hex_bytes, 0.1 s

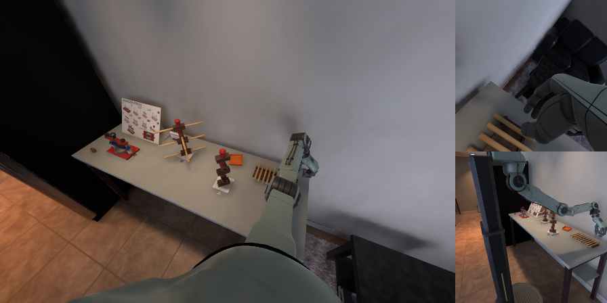R 447 745 548, -12 99 6, 91 14 -39, 18, tips 19 38 149, 31 75 150, 8 74 150, -14 48 80. Base. Head 23 46. Camera 876, 0 72 70, 100 0 0

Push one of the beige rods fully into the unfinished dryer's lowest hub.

80080D866800800800D85800800800800800800800800800800800800800800800800800
